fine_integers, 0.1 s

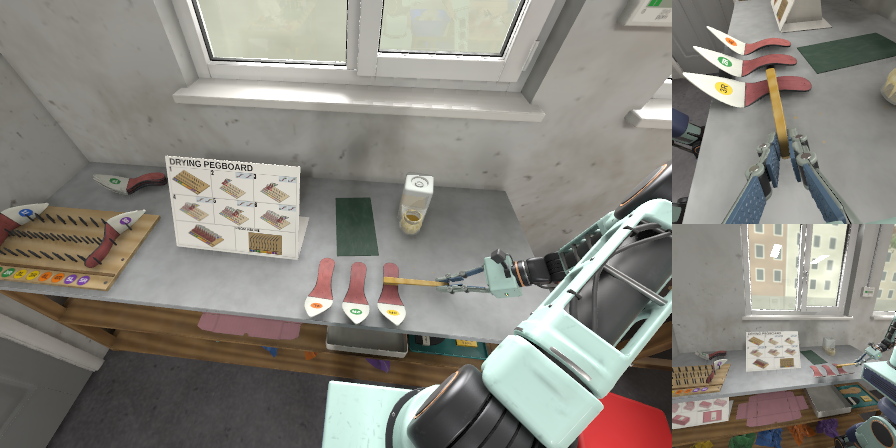R 421 -130 42, 11 77 -62, 99 -1 16, 13. Base. Head 6 49. Camera -2 143 757, 66 7 -75, 10 -99 0
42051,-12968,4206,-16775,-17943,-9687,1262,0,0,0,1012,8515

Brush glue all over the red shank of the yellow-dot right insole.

40253,-12913,3769,-16674,-18569,-10583,901,-2,-11,-1,982,8502
